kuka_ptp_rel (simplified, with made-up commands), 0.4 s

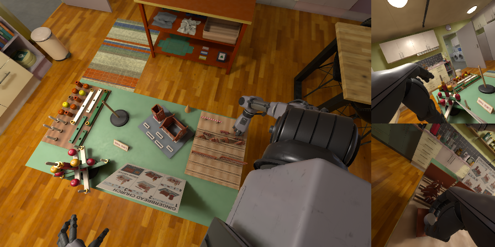R joints -26 42 60 92 -70 -141, 54 -505 42, -1 0 -100, -6 100 0, 26, tips 15 25 124, 22 67 125, 5 66 125, -11 40 66, -27 38 60. L joints -29 5 140 13 -43 10, 394 238 394, 50 -28 -82, -87 -9 -49, 96, tips 15 12 123, 26 -105 124, 5 -106 125, -16 -106 122, -40 -102 103. Torso joints 714. Base. Head -59 69. Camera 189 -48 1001, 19 -31 -93, -85 -52 0

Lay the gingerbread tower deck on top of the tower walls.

R: PTP_REL {A1 -0.43, A2 0.22, A3 0.61, A4 0.23, A5 0.14, A6 0.31}
R: GRIP(23.1)
R: SET_index({index_x -0.4, index_y 0.2, index_z 0.7})
R: SET_middle({middle_x 0.0, middle_y -4.9, middle_z 0.0})
